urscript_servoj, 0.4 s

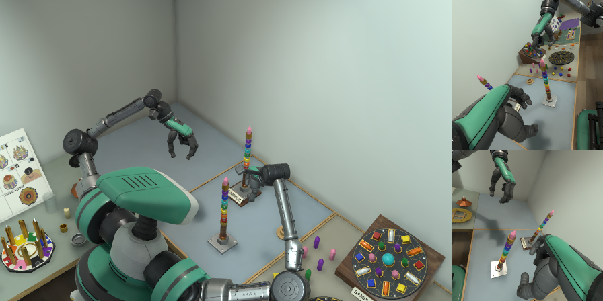R joints 134 53 -76 103 122 -79 12, 464 -88 1086, -17 16 -97, 61 79 2, 24, tips 16 20 107, 16 75 108, 6 43 74, -10 41 65, -21 39 59. L joints 143 73 -83 108 131 -86 7, 423 201 1086, -23 -21 -95, -69 72 1, 39, tips 15 -20 125, 24 -74 125, 6 -74 126, -10 -40 66, -21 -39 59. Torso joints 111. Base. Camera -437 -871 2257, 55 54 -64, 72 -69 4
servoj([2.3443, 0.9235, -1.3313, 1.7998, 2.1315, -1.3782, 0.2097]) # right
rq_move(191) # right
set_thumb([0.016, 0.020, 0.107]) # right
set_index([0.016, 0.075, 0.108]) # right
set_middle([0.006, 0.043, 0.074]) # right
set_ring([-0.010, 0.041, 0.065]) # right
set_little([-0.021, 0.039, 0.059]) # right
servoj([2.4894, 1.2657, -1.4554, 1.8769, 2.2914, -1.5063, 0.1289]) # left
rq_move(150) # left
set_thumb([0.015, -0.020, 0.125]) # left
set_index([0.024, -0.074, 0.125]) # left
set_middle([0.006, -0.074, 0.126]) # left
set_ring([-0.010, -0.040, 0.066]) # left
set_little([-0.021, -0.039, 0.059]) # left
set_torso([0.111])
set_base([0.000, 0.000, 0.0000])

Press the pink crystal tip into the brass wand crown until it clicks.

servoj([2.3078, 1.1768, -1.2737, 1.9113, 2.1932, -1.4619, 0.2198]) # right
set_middle([0.006, 0.043, 0.073]) # right
servoj([2.4894, 1.2658, -1.4554, 1.8761, 2.2912, -1.5069, 0.1281]) # left
set_little([-0.020, -0.039, 0.059]) # left
set_base([0.000, 0.000, -0.0004])
